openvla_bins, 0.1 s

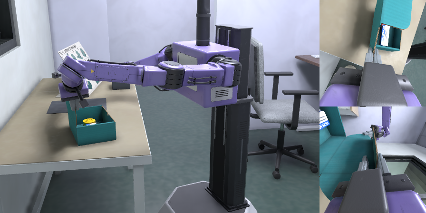R -376 -112 1555, 16 25 -95, 21 -95 -22, 31. L -313 -2 1329, -15 56 81, 93 -20 31, 5. Base. Camera 585, -2 -95 -31

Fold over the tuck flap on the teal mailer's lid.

129 123 128 139 136 102 82 129 128 128 128 128 129 0 128 128 128
